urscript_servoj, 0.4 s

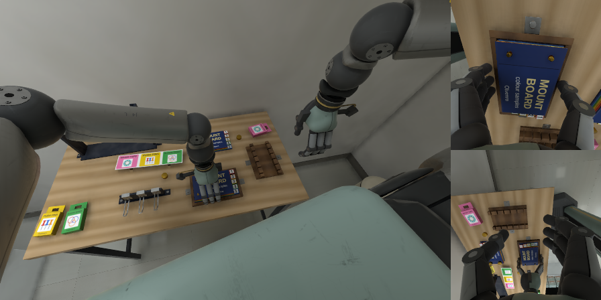R joints -2 118 6 140 -70 20 -24, 334 -377 229, 0 0 -100, -98 18 0, 60, tips 0 -39 145, 23 38 146, 0 38 146, -23 38 146. L joints 93 -1 -112 100 -66 1 2, 389 -70 36, -3 -2 -100, 99 -17 -3, 111, tips 0 66 145, 23 -64 147, 0 -63 147, -23 -64 147. Torso joints 755. Base. Head -22 55. Camera 121 -29 650, 53 -21 -82, -37 -93 0
servoj([-0.0280, 2.0563, 0.1047, 2.4435, -1.2241, 0.3512, -0.4225]) # right
rq_move(135) # right
set_thumb([0.000, -0.039, 0.145]) # right
set_index([0.023, 0.038, 0.146]) # right
set_middle([0.000, 0.038, 0.146]) # right
set_ring([-0.023, 0.038, 0.146]) # right
servoj([1.6228, -0.0259, -1.9597, 1.7511, -1.1522, 0.0108, 0.0267]) # left
rq_move(30) # left
set_thumb([0.000, 0.066, 0.145]) # left
set_index([0.023, -0.064, 0.147]) # left
set_middle([0.000, -0.063, 0.147]) # left
set_ring([-0.023, -0.064, 0.147]) # left
set_torso([0.755])
set_base([0.000, 0.000, 0.0000])
set_head([-0.3796, 0.9613])

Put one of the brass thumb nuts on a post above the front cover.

servoj([-0.0272, 2.0560, 0.1044, 2.4442, -1.2243, 0.3510, -0.4221]) # right
rq_move(133) # right
set_thumb([0.000, -0.040, 0.145]) # right
set_ring([-0.023, 0.039, 0.146]) # right
servoj([1.6593, -0.0143, -1.9238, 1.7800, -1.1804, 0.0417, 0.0454]) # left
rq_move(29) # left
set_middle([0.000, -0.064, 0.147]) # left
set_base([0.000, 0.000, 0.0002])
